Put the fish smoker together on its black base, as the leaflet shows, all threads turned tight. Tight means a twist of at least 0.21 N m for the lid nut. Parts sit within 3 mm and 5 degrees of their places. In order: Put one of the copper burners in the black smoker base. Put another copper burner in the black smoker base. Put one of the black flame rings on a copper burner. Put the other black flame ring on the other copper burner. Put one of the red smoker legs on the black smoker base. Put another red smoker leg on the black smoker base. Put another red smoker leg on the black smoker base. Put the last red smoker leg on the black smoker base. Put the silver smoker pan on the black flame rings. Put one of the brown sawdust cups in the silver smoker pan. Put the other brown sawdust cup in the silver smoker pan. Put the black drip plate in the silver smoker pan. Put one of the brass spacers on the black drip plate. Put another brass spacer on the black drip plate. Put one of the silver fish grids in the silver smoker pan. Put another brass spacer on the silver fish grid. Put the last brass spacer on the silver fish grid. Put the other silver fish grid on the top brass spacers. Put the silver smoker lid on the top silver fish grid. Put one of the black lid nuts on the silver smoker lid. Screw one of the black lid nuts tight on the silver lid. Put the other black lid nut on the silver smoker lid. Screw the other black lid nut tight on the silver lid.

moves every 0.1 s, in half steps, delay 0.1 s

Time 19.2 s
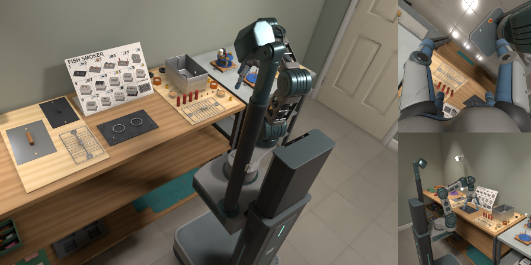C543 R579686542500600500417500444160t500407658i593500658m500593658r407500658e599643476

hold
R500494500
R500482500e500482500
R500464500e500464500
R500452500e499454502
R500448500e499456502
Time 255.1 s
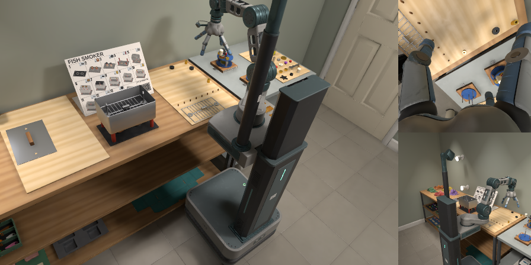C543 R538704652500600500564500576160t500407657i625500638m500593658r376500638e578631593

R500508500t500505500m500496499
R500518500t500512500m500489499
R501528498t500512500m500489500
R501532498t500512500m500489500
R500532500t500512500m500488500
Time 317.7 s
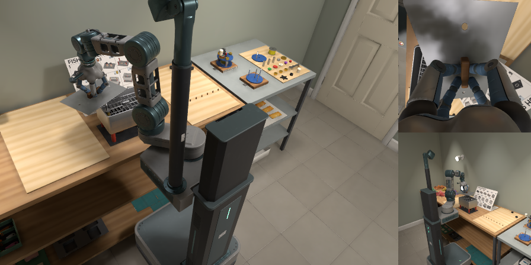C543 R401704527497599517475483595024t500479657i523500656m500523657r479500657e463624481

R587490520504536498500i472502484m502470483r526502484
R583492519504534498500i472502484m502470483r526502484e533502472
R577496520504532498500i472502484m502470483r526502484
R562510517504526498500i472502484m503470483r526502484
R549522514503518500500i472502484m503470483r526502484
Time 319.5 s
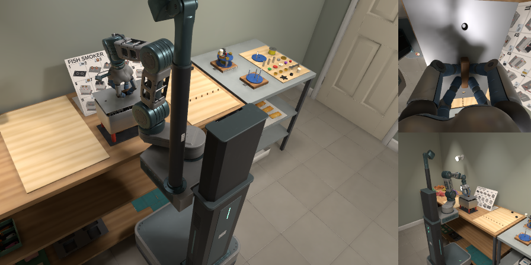C543 R431708535504598521515479597024t500479657i523500656m500523657r479500657e477625473

R500508500t501516492i472502483m503470482r526502484
R500508500t501516492i472502483m503470483r526502484
R500508500t501516492i472502483m503470483r526502484
R500508500t501516492i472502483m503470483r526502484
R500508500t501516492i471502483m503470483r526502484
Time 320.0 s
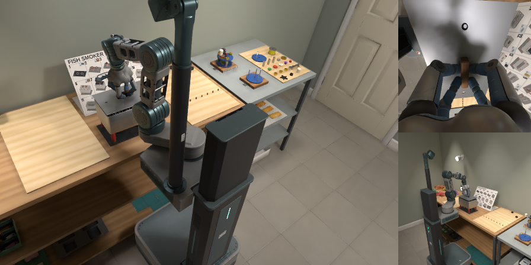C543 R431710535506598520514480597024t500479657i523500656m500523657r479500657e475625474

R500508500t501516492i471502483m503470483r526502484
R501508498t501516492i471502483m503470482r526502484
R501508498t501516492i471502483m503470482r526502484
R500508500t501516492i471502483m503470483r526502484
R500508500t501516492i472502483m503470482r526502484
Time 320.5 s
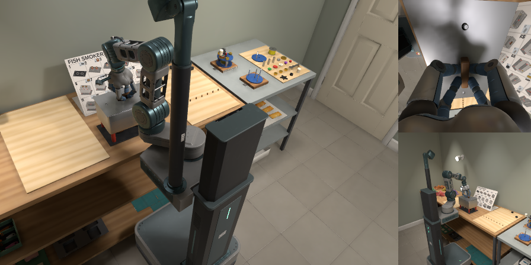C543 R431713535506598520514480597024t500479657i523500656m500523657r479500657e474625475

Rt501516492i472502484m503470482r526502484
Rt501516492i472502483m503470482r526502484
Rt501516492i472502484m503470483r526502484
Rt501516492i472502484m503470483r526502484
R500500500t500512495i478502489m503477488r520502489
Rt500504499i492501497m501492497r507501497
Rt500499500i501500500m500501500r499500500
R502498501t500497500i503500500m500503500r497500500
R502496501t500495500i505500500m500505500r495500500
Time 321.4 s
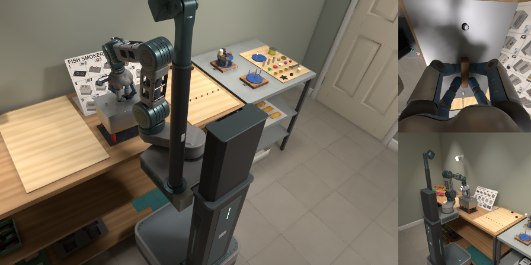C543 R431714535506598520514480597028t500478657i525500657m500525658r478500657e474625475

R500486500t500488500i511500500m500511500r488500500
R500472500t500487500i512500500m500510499r487500500
R499450504t500493500i505500500m500505499r492500500
R500434513t500499500m500501500r498500500
R501436536496494499500
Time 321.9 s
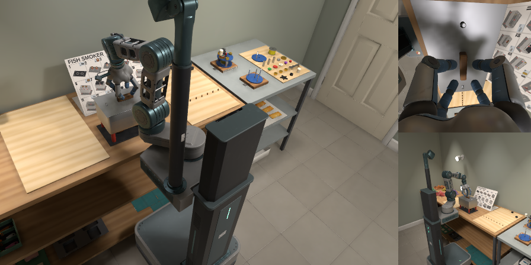C543 R431706535506598520514479597052t500464657i536500657m500535657r465500657e476625474

R500448560491486498500
R501472586488480499500
R503492600487476500500
R504504605487472500500
R503508607486472502500
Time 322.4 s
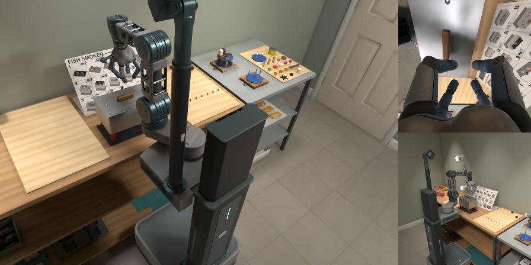C543 R431697554504599512498488599050t500466657i535500657m500535657r465500657e471624487

R503512600486474502500
R503512592489476504500
R502508574492480504500
R502506557495486504500
R501504538499492502500
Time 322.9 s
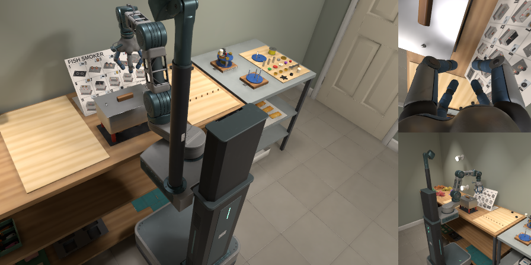C543 R432700577501600501477499597050t500466657i535500657m500535657r466500657e466627512

R500502523499496502500
R498500509
R499500504
hold
hold
hold
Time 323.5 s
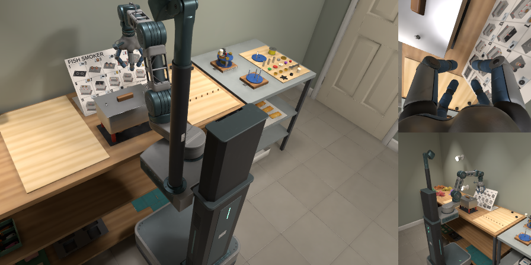C543 R432700582500600500474500597050t500466657i535500657m500535657r466500657e466629519

B496500506
B489500517
B480499531
R499498494 B473499543
B466498551
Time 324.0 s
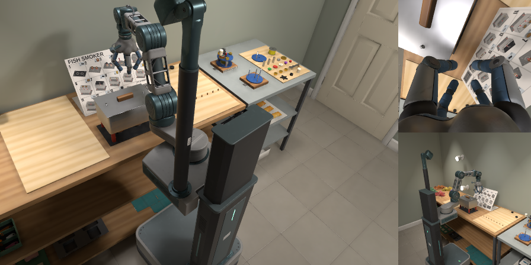C543 R428700572500600500468500595050t500466657i535500657m500535657r466500657e466629513

B461498559
B456497566
R500498497 B452497571
B450497574
B450496575
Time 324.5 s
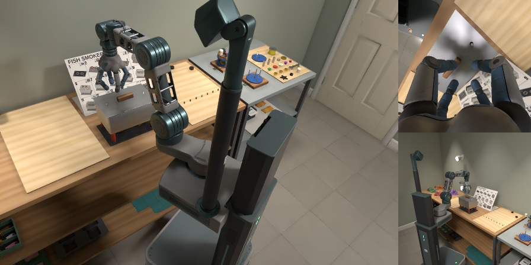C543 R420700529500600500446500584050t500466657i535500657m500535657r466500657e471629483

B450496576
B452497572
B455497565
B459497560
B464498553
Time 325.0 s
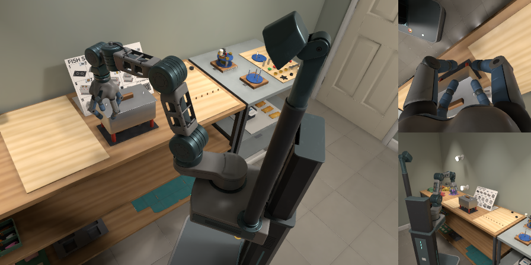C543 R424700482500600500425500566050t500466657i535500657m500535657r466500657e486629451

B471498542
R499502504 B479499531
B487499519
R499502504 B494499508
R499500504 B493499496
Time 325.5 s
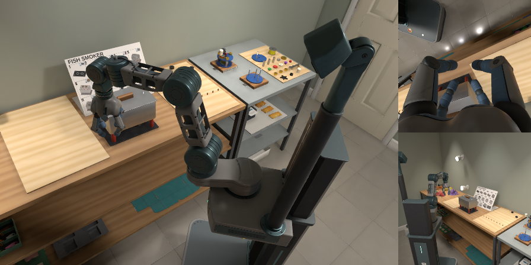C543 R431700461500600500417500556050t500466657i535500657m500535657r466500657e498629436

B485500483
B474500468
R505496503 B463501453
R503500503 B453502441
R503500503 B446503431
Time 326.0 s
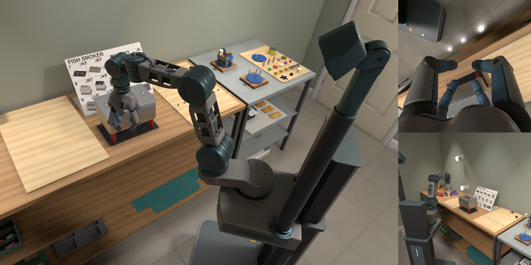C543 R448700473500600500423500564050t500466657i535500657m500535657r466500657e509629440

B441504426
B438505423
R502498499500502500500 B437505423
B439505426
B443505432
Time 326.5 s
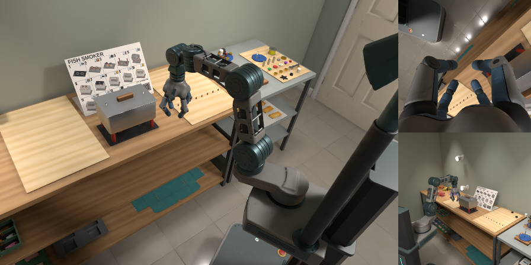C543 R498700498500600500444500583050t500466657i535500657m500535657r466500657e547629449

B449504440
B456503451
B466502463
R496502498 B477502475
B489501489
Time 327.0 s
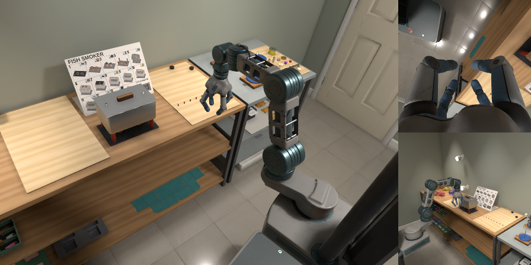C543 R537700506500600500462500592050t500466657i535500657m500535657r466500657e578629448

R494502500501498499500 B501501494
B512501487
B522501470
R502502504 B531500453
R503502506 B539499440
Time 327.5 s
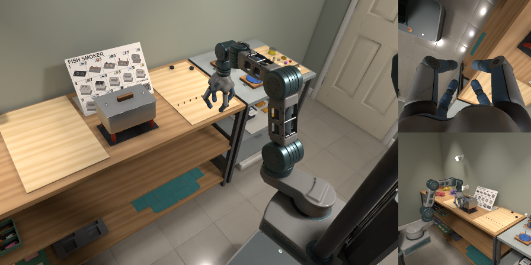C543 R539700515500600501466499594050t500466657i535500657m500535657r466500657e579629452

B546498433
B551497427
B554496422
B555496421
R504500502499502502500 B555496423
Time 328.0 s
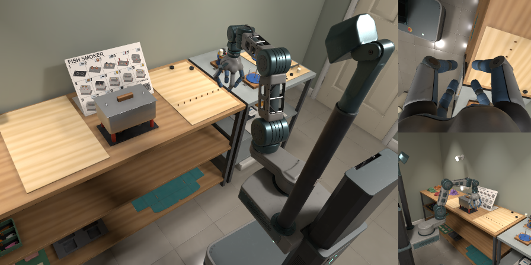C543 R556700557501600501491499600050t500466657i535500657m500535657r466500657e577629485

B553496427
R502498501500500500500 B549496432
R501498498 B543497442
B535497453
B526498466
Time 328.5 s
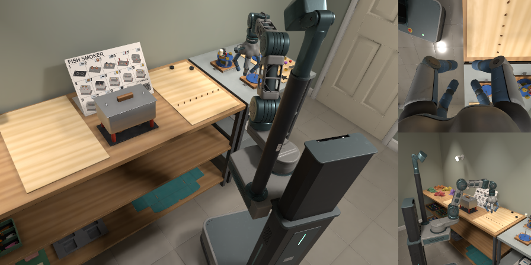C543 R581700593500600500517500599050t500466657i535500657m500535657r466500657e585629519

R498498498 B517499479
B508499494
R494498497 B508499507
B517499521
B531500536
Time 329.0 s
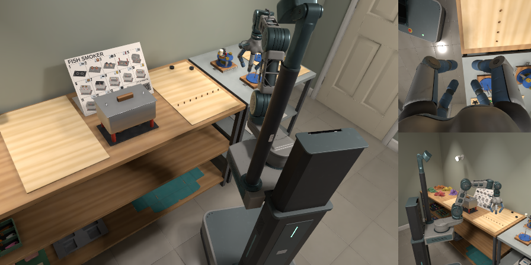C543 R585699601500600501521499598050t500466657i535500657m500535657r466500657e588629529

B543501549
R496502501 B552502559
R496500499500498500500 B558503565
B561503569
B562504568
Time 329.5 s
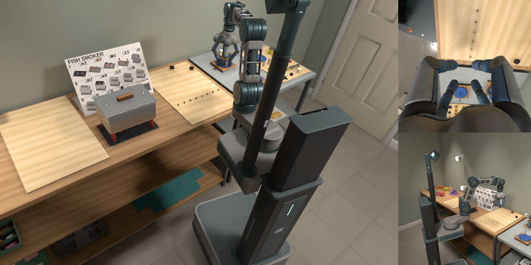C543 R548700620500600501500499600050t500466657i535500657m500535657r466500657e567628547

R500500500 B560504566
B554503560
B546502550
B536502540
B524501527
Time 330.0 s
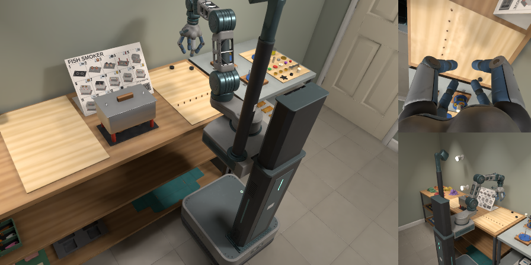C543 R503700631500600500479500598050t500466657i535500657m500535657r466500657e536629565

R503498499 B511501511
R507498500500502500500
hold
hold
hold
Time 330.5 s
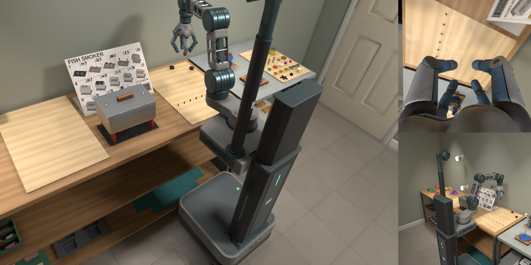C543 R496700631500600500476500597050t500466657i535500657m500535657r466500657e529629567

hold
hold
hold
B501500500
B505500500
B507500500
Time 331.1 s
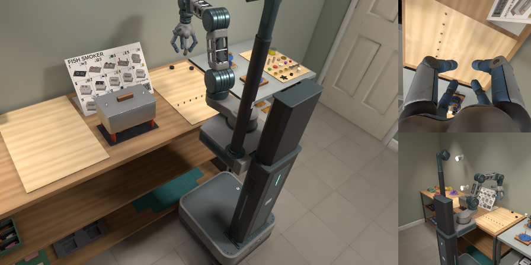C543 R497700631500600500476500597050t500466657i535500657m500535657r466500657e529629567

B505500500
hold
hold
hold
hold
